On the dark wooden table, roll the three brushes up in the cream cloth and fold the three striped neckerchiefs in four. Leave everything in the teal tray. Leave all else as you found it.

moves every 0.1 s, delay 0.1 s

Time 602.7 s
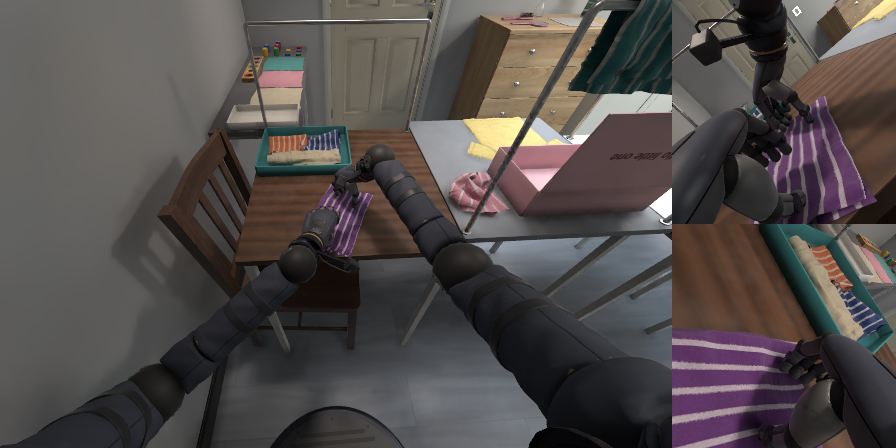C548 R507639400503600503437499577060t515509624i521584625m504585625r487585622l473587610e553596309 L498635363513585551479552417040t515481625i521426625m504426625r487426622l473423610e427626267 E496548

R491501497500483500500 L517501495500493500500
R492501496500484500500 L517501495501493500500
R492500496500485500500 L516501496501493500500
R494500498500490501500t501500500 L510502498
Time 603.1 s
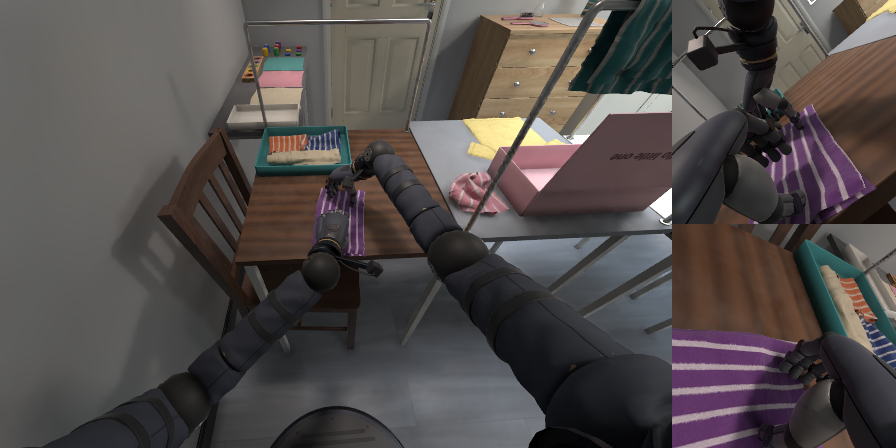C548 R504639399502600504420500559060t515510624i521584625m504584625r487585622l473587610e550591311 L505635361508585552488553416041t515481624i521426625m504426625r487426622l473423610e438628264 E496548

Lt501502500
hold
R500501500
R501499500t499500500 L500500500t501503500i500499500m500499500r500499500l500499500e497499503
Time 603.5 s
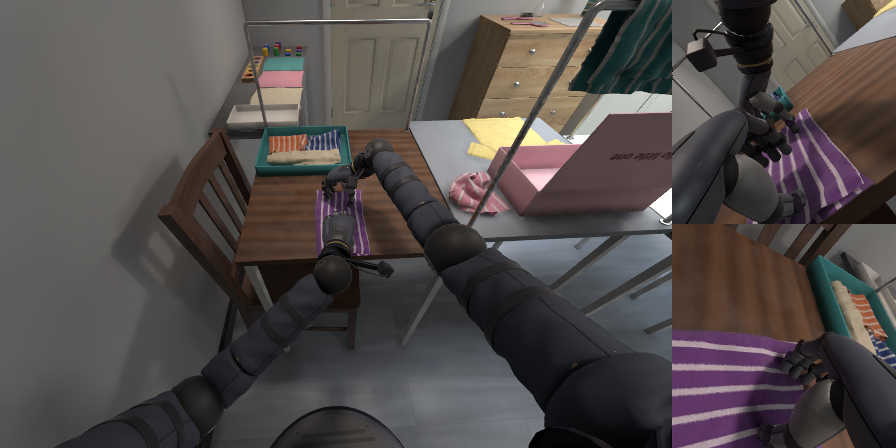C548 R502639399501600504415499552060t516509624i521584625m504584625r487585622l473587610e549589312 L507635360506585553492553416040t515481624i521426625m504426625r487426622l473423610e442629264 E496548

R502490498500502500500 L499492499499502500500e494497506
R505481495500505500500l500499500 L497484497498504500500t501505500i500498500m500498500r500497500l500498500e491496507
R515482486501507502500 L493485494498506501500t500502500
R524489476502508505500t500501500r500499500e541536477 L490492490498507501500t499501500i500497500m500497500r500497500l500497500
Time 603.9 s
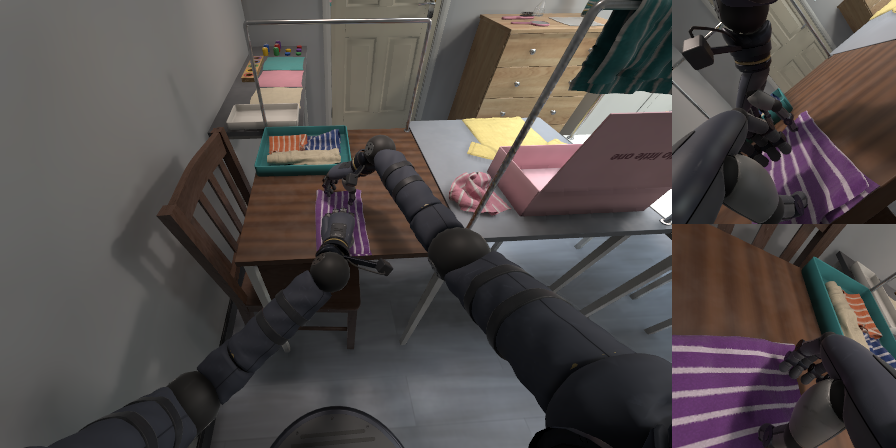C548 R503635398501600504416499555060t515509624i521584625m504584625r487585622l473587610e552591311 L506632359507586551489551415044t516484624i521425625m504424625r487424622l473422610e440628265 E496548

R530494471503509507500i500499500m500499500 L488496489497507501500m500498500
R531494469503509507500i500500499m499500500 L488497488497508500500t499501500i500497500m500497500r500498500l500497500
R531494469503509507500i500499500m500499500 L487496488497508500500
R529494469503509507500 L487497488497508501500t500502500i500498500m500498500r500498500l500498500
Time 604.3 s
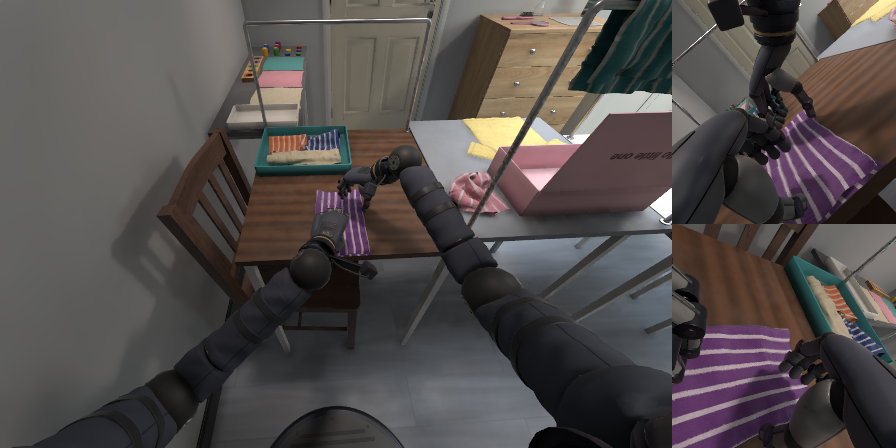C548 R514631386493599509425489565059t515510624i521584625m504584625r487584622l473586610e569607299 L502630355511588547479548415048t515485624i521422625m504422625r487421621l473419610e430627265 E496548

R520498468503508506500 L487500490496507501500
R509502468504508505500 L486504492494505502500t500502500i500498500m500498500r500497500l500498500
R502504468504508504500 L486505493493504502500
R501503467504507503500 L486506493493505502500t500502500i500497500m500498500r501497500l500498500
